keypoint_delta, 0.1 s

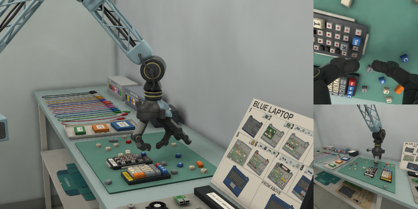R -15 506 1440, -1 100 -1, 85 1 53, 21, tips 0 -24 158, 30 125 157, 0 21 160, -30 125 156. Camera 561, 0 24 97, 100 1 0

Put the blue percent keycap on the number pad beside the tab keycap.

R552509474509500497490499506t500500500i500499501m500500500r500501499
